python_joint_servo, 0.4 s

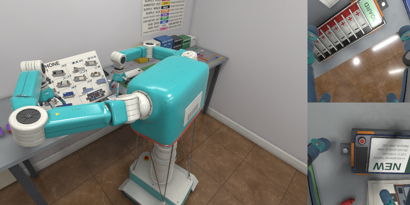R joints 86 26 -65 104 85 -97 59, 386 -15 68, 1 1 -100, 83 56 2, 98, tips 0 -56 123, 96 0 108, 0 55 123, -96 0 109. L joints 71 89 -51 108 -78 97 -53, 422 412 156, 0 0 -100, 0 -100 0, 126, tips 0 73 123, 73 0 123, 0 -73 123, -73 0 123. Torso joints 324. Base. Camera -316 675 729, 42 -67 -62, -82 -57 6
right.servo_j([1.496, 0.462, -1.139, 1.816, 1.481, -1.694, 1.029])
right.gripper.move(0.098)
right.move_thumb(0.000, -0.056, 0.123)
right.move_index(0.096, 0.000, 0.108)
right.move_middle(0.000, 0.055, 0.123)
right.move_ring(-0.096, 0.000, 0.109)
left.servo_j([1.231, 1.561, -0.888, 1.885, -1.356, 1.700, -0.917])
left.gripper.move(0.126)
left.move_thumb(0.000, 0.073, 0.123)
left.move_index(0.073, 0.000, 0.123)
left.move_middle(0.000, -0.073, 0.123)
left.move_ring(-0.073, 0.000, 0.123)
torso.move(0.324)
base.move(0.000, 0.000, 0.000)

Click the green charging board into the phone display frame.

right.servo_j([1.401, 0.758, -1.069, 2.026, 1.535, -1.711, 0.852])
right.gripper.move(0.072)
right.move_thumb(0.000, -0.046, 0.123)
right.move_index(0.096, 0.000, 0.109)
right.move_middle(0.000, 0.036, 0.117)
right.move_ring(-0.096, 0.000, 0.108)
base.move(0.000, 0.000, -0.001)
